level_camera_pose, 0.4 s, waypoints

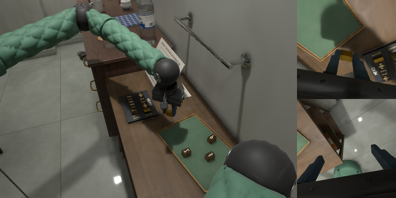R 129 493 177, 0 100 0, 0 0 -100, 110. L 41 625 673, 5 99 14, -91 -2 42, 29. Camera 711, -4 64 77, 100 7 0
R532623294500600500500500400110 L510656418505599514409498542029

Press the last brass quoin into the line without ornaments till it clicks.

L483657429490598514402492481015
